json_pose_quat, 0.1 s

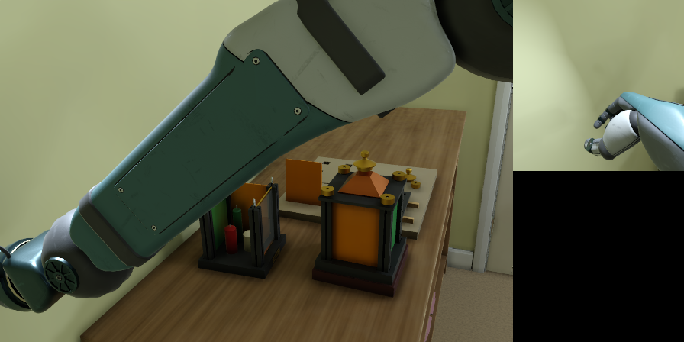R 206 -771 1047, 64 -54 -54, -64 -76 0, 12, tips 15 28 124, 15 66 126, 6 43 74. Base. Camera 369 -273 1353, -80 -46 -38, -47 88 -6
{"arm": {"position": [0.206, -0.771, 1.047], "rotation": [0.164, 0.825, -0.301, 0.449], "gripper": 0.012, "thumb": [0.015, 0.028, 0.124], "index": [0.015, 0.066, 0.126], "middle": [0.006, 0.043, 0.074]}, "base": [0.000, 0.000, 0.000]}

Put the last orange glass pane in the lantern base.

{"arm": {"position": [0.207, -0.772, 1.047], "rotation": [0.165, 0.826, -0.302, 0.448], "middle": [0.006, 0.044, 0.074]}, "base": [-0.011, 0.000, -0.018]}
